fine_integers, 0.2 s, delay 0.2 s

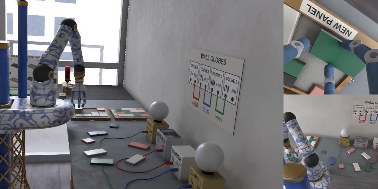R 277 323 64, 0 -11 -99, -1 99 -11, 54, tips 0 -45 147, 27 12 150, -28 13 150. Base. Camera 114 -1829 638, 26 94 -22, 97 -25 8
27708,32286,6395,-122,31365,-1701,5446,0,-4533,14673,2697,1218,15040,-2802,1272,15020,0,0,0

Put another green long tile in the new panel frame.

27674,32484,6246,-134,31395,-1517,3965,0,-4517,14672,1503,1023,14733,-1583,1085,14709,3,3,0
